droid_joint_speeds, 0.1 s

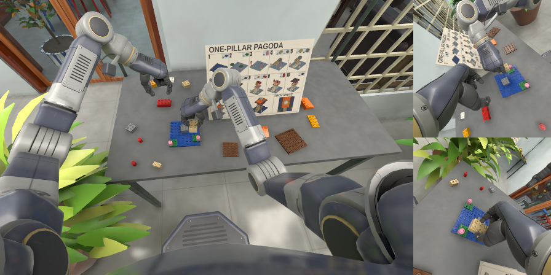R joints -6 35 -11 77 39 -93 -58, 499 0 82, 0 -1 -100, 13 99 -1, 15, tips 15 26 124, 15 66 125, 6 45 63, -10 42 56, -22 42 51. L joints 25 68 -51 64 83 -92 -57, 563 101 202, 0 1 -100, -5 100 1, 23, tips 15 -20 124, 15 -73 126, 6 -43 74, -10 -40 66, -22 -39 59. Torso joints 539. Base. Camera 101 -7 644, 51 -6 -86, -12 -99 0

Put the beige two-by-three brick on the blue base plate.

[-0.22, -0.17, -0.12, -0.13, 0.05, 0.28, -0.16, 0.99, 0.000, 0.000, 0.000, 0.000, 0.000, 0.000, 0.000, 0.000, 0.000, 0.000, 0.000, 0.000, 0.000, 0.000, 0.000, 0.00, 0.00, 0.00, 0.00, 0.00, 0.00, 0.00, 0.76, 0.000, 0.000, 0.000, 0.000, 0.000, 0.000, 0.000, 0.000, 0.000, 0.000, 0.000, 0.000, 0.000, 0.000, 0.000, 0.000, 0.000, 0.000, 0.00]
